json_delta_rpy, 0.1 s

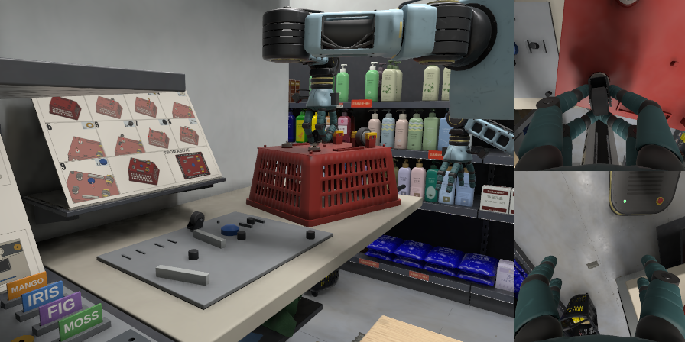R 334 -302 46, 0 0 -100, 0 100 0, 112, tips 19 -66 131, 19 66 131, -19 66 131, -19 -66 131. L 432 195 216, -1 0 -100, 33 -95 0, 19, tips 18 17 130, 19 -17 130, -19 -5 126, -19 4 125. Base. Camera -363 887 303, 84 -51 -17, -52 -85 0

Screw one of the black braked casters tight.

{"left": {"position": {"x": 0.6, "y": 3.9, "z": -0.1}, "rotation": {"roll": 0.0, "pitch": 0.0, "yaw": -11.0}, "grip": 0.04}}
